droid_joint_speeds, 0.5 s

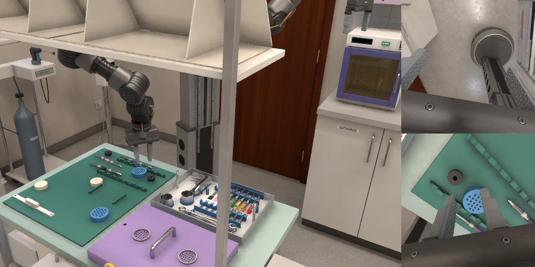R joints 74 89 -109 131 -62 -23 -44, 243 -482 101, 0 0 -100, -16 -99 0, 34. L joints -12 140 26 114 -72 46 139, 400 412 510, 0 0 -100, 0 -100 0, 110. Torso joints 928. Base. Camera 1314 -957 760, -75 50 -43, 55 83 1

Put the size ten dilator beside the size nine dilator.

[-0.08, 0.54, -0.36, 0.17, 0.42, -0.18, -1.50, 0.69, -0.01, 0.00, 0.00, -0.01, -0.01, 0.01, -0.01, 0.00, -0.003, 0.000, 0.000, 0.000]
